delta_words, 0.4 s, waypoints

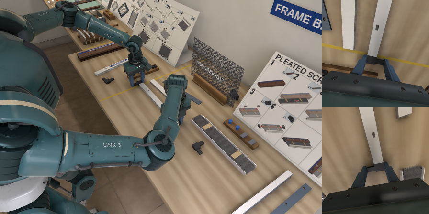R 62 713 628, 1 100 -1, 84 -1 55, 47. L -112 714 897, -1 100 0, -84 0 -54, 47. Base. Camera 1577, 0 70 71, 100 -1 0

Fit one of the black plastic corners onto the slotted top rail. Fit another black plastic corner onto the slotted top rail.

R left 1 away 2 tipaway 0 open 11 L right 1 near 1 cw 1 open 11 B500500500
